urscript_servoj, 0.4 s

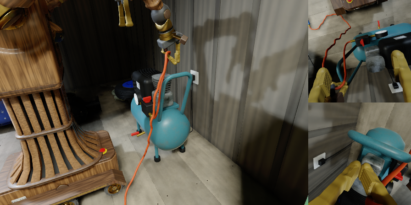R joints 124 10 16 87 -21 -17 -76, 599 -174 621, 37 20 -91, -92 0 -38, 0. L joints 116 3 82 81 115 88 -104, 427 -59 790, 0 0 -100, 0 100 0, 100. Torso joints 98. Camera 200 -886 798, 33 84 -42, 91 -40 -8
servoj([2.1727, 0.1723, 0.2723, 1.5235, -0.3744, -0.2895, -1.3225]) # right
rq_move(255) # right
servoj([2.0219, 0.0462, 1.4341, 1.4177, 2.0157, 1.5323, -1.8090]) # left
rq_move(0) # left
set_torso([0.098])

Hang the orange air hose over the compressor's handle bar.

servoj([1.8666, 0.1893, 0.4251, 0.8611, -0.3348, -0.7980, -1.4934]) # right
servoj([2.0217, 0.0454, 1.4342, 1.4163, 2.0166, 1.5335, -1.8096]) # left
